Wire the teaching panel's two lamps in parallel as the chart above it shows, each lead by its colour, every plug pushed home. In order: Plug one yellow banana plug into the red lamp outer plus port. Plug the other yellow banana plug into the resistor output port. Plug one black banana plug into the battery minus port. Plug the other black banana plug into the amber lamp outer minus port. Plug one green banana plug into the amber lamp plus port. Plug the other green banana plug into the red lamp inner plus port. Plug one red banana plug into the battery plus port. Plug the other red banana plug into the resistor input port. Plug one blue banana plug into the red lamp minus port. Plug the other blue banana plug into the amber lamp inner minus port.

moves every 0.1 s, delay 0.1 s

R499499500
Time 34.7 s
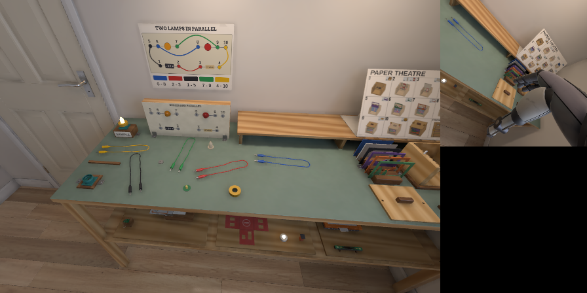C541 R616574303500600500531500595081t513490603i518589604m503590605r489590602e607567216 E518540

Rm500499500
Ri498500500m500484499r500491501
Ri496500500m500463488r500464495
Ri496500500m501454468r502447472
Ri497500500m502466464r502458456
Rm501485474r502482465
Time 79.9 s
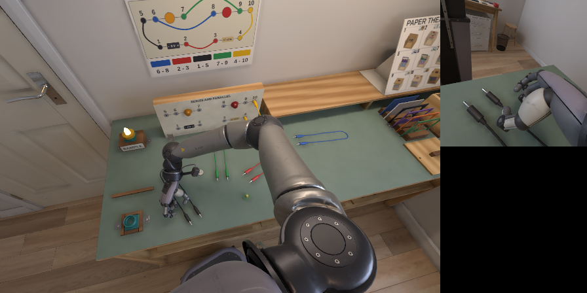C556 R466669297538587467435500424020t514516591i514562592m505537563r492534555e526597324 E472556

R500506499
hold
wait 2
Rt500501500i500499500
R501503498t501505500i501495500
R503506497
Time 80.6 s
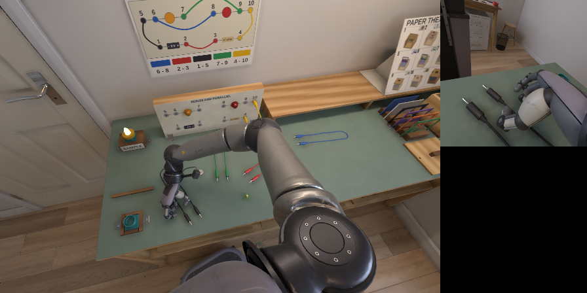C556 R466671297538587467435500424020t514517591i514562592m505537563r492534555e526598323 E472556

R505511496t500504500i500495500
R506513496i500495500
R505512496i501495500
R504509496t500502500i501495500
R502506497t501503500i501495500
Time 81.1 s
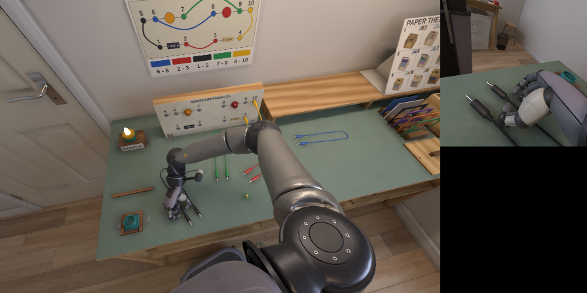C556 R468675296538587467435500424010t514522591i515554592m506537563r492534555e527600322 E472556

Rt500504500i500495500
Ri500495500
Rt499503500i500495500
Rt500504500i501495500
Ri501495500
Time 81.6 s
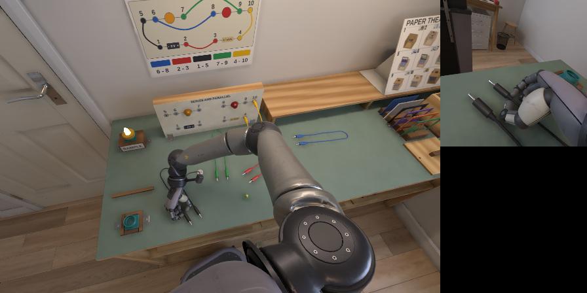C556 R468676296538587468435500424002t515526590i516546592m506537563r492534555e527601323 E472556

Rt499504500
Rt499501499i500498499
Rt500504498i501496497m500500498r500500499
Rt500507497i501493496m500500497r500500497
hold
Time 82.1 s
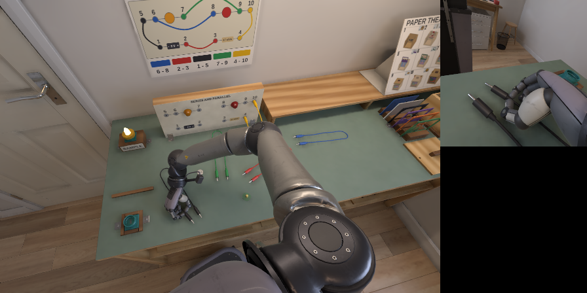C556 R468676296538587468435500424000t515528590i517543591m506537562r492534555e527601323 E472556

Rm500500497r500500498
Rr500500498
Rt500505499i501498498m500500499r500500499
Rt499501500i499505500m500500502r500500502
Rt499498500i498510500r500500504
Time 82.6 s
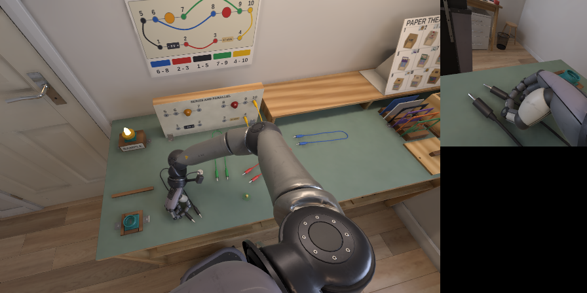C556 R468676296538587468435500424000t515529590i516543591m506537558r492534551e527601323 E472556

Rt499497501i498509501m500500504
Ri499508501m500500502
Rt499497501i499506501
Rt499497501i499505501
Ri499504501
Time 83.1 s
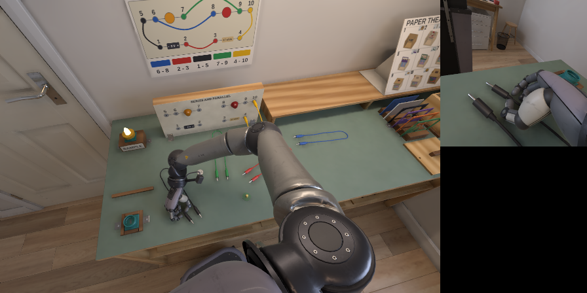C556 R468676296538587467435500424005t515527590i515553591m506537562r492534555e527601323 E472556

R500501499t499497502
R501502498t500500501i500500501
Rt500503499i501496499m500500499r500500499
Rt500506498i501494498m500500497r500500497
hold
Ri500497499m500500497r500500498
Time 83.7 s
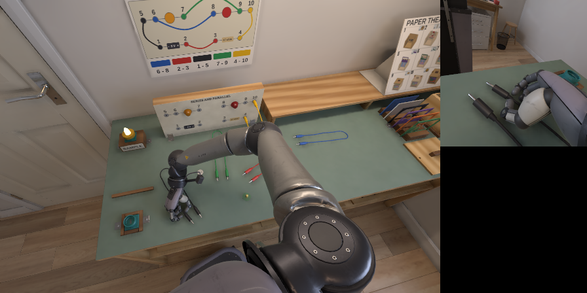C556 R468676295538587468435500424001t515530588i516550590m506537560r492534553e527601322 E472556

R500501499t500501500i500499500m500500497r500500498
Rt499497502i499503502r500500498
Rt499496502r500501498
Rm500500501r500501501
Rt499499502i499501502m500500503r500500502
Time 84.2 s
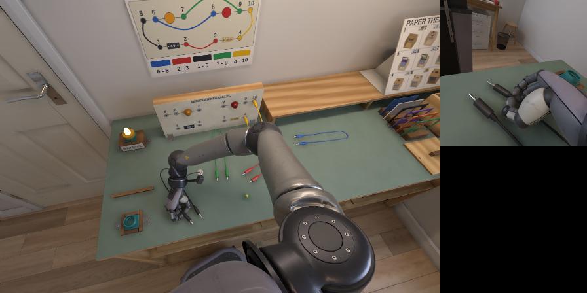C556 R468676296538587467435500424000t515531588i515550590m506537557r492535551e527601323 E472556

Rt500502500i500499500
Rt500504499i501496499m500500499r500500499
Rt500505499r500500498
Rm500500497
Ri500497499m500500497r500500498
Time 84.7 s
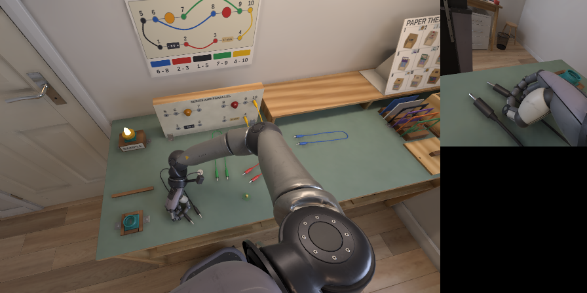C556 R468676296538587467435500424000t516533588i516548590m506537557r492534550e527601322 E472556

Rr500501498
Ri500496499m500500498r500501498
Rt500504499m500501498r500501498
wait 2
R500499499
R500495499
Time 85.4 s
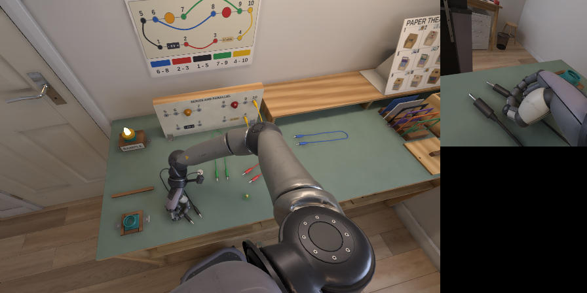C556 R468676296538587467435500424000t516533589i516548590m506538553r492536547e527601323 E472556

R500486499
R500475499500499499500r500501499
R499464499501498499500t500502500i500498500r500501500
R499457500502496499500t500501500i500499500m500500501r500500501
R498454502503492498500t500502499i501498499r500499502
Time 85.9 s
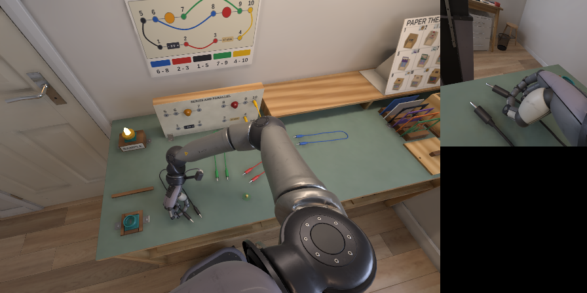C556 R468667296539587469436501423000t515533590i515548591m506538553r492536547e529595324 E472556

R498454504505488497500t500503498i501497498
R497457506507484496500t500504498i501496498r499500500
R496460507509480495500i500495498m500500499r500501499
R496463508510478495500t500505498e479474501
R497464508511478496500i501495498e479475500
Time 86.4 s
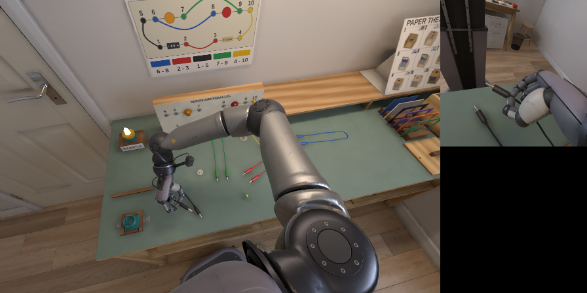C556 R468650299548587487455512412000t515533590i515547591m506538553r491536548e524583326 E472556

R497464508511478497500i501496498r500500499e480474499
R498464508512477497500t501504498e481475498
R498465508512477498500t501505498e481473496
R498465507512477498500t500504498e485474496
R498465508512477499500t500502499i500498499r500500501e486472495
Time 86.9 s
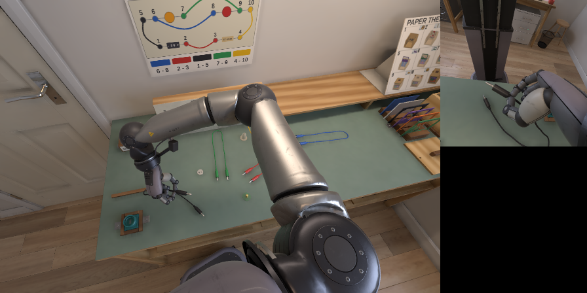C556 R467635303550585516484528405000t515533590i516547591m506538553r491536547e517572325 E472556

R498464508511477500500m500500501r500499502e489473495
R499465508511477501500m500500502
R499465507511477502500
R499465508512478502500r500500501
R500465508512478503500m500500501
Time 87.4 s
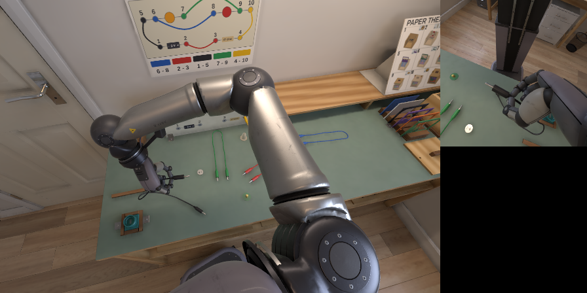C556 R466622308539581544513542410000t515533590i515548591m506538555r491535549e514562323 E472556

R500467509511477503500
R500470510510477504500
R500477513507477503500e506475494
R499487516505476503500e508481496
R498500519501476502500
